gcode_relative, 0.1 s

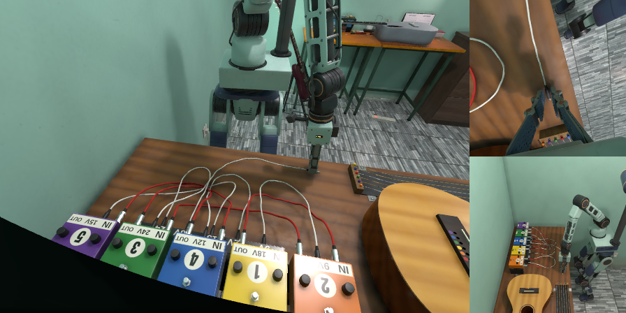R 380 244 30, 3 14 -99, -99 17 -1, 17. Base. Camera 908 25 545, -72 -6 -69, -9 100 1

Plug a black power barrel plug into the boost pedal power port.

G91 G1 X0.3 Y0.1 Z-3.0
